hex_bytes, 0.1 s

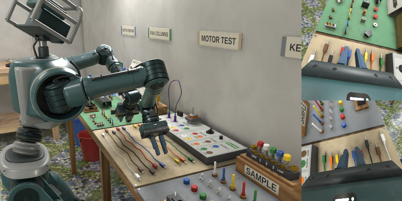R 37 509 1110, 29 71 -64, -91 0 -41, 22. L -145 511 1518, -29 71 64, 91 0 41, 22. Base. Camera 572, 0 26 96, 100 1 0

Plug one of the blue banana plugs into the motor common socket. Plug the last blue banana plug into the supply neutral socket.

7F9802808800800800CD57F9801807800800800CD4800800800
